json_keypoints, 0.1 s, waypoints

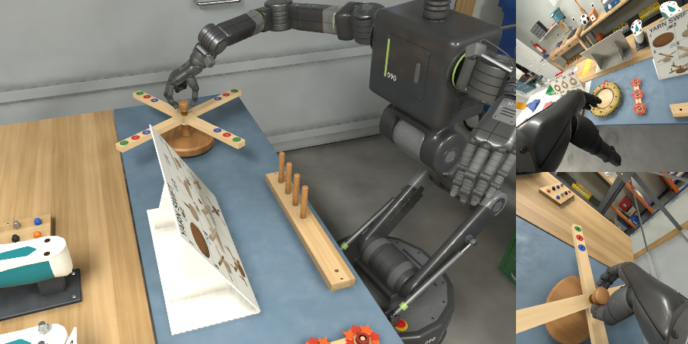R 545 -443 154, -1 -1 -100, 94 -35 -1, 37, tips 15 21 124, 24 73 124, 7 74 125, -10 43 56, -22 42 51. L 361 463 384, 0 0 -100, -96 -29 0, 96, tips 15 12 123, 21 -106 124, 4 -106 125, -13 -107 122, -28 -104 102. Base. Camera 990 865 852, -39 -72 -58, -88 48 0
{"right": {"points": [546.3, -441.8, 274.5, 518.1, -432.9, 154.7, 571.8, -452.8, 154.3], "thumb": [15.3, 21.2, 124.3], "index": [23.7, 73.1, 124.4], "middle": [6.6, 73.9, 124.8], "ring": [-10.3, 42.9, 55.5], "little": [-22.0, 41.8, 50.7]}, "left": {"points": [360.8, 463.7, 504.5, 306.0, 446.3, 384.2, 416.9, 480.5, 384.7], "thumb": [15.1, 12.0, 123.1], "index": [21.1, -105.7, 124.2], "middle": [4.0, -106.2, 125.3], "ring": [-12.5, -106.9, 121.6], "little": [-28.1, -104.4, 102.2]}, "base": [0.0, 0.0, 0.000]}

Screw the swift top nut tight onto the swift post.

{"right": {"points": [545.3, -445.5, 274.8, 517.6, -454.8, 154.9, 572.2, -435.9, 154.7], "thumb": [15.4, 20.9, 124.4], "index": [23.7, 73.2, 125.0], "middle": [6.6, 73.5, 125.0], "ring": [-10.2, 40.3, 64.5], "little": [-21.1, 39.3, 58.5]}, "left": {"points": [361.3, 463.8, 504.2, 306.8, 446.4, 383.9, 417.7, 480.3, 384.6]}, "base": [-0.3, 0.2, 0.000]}
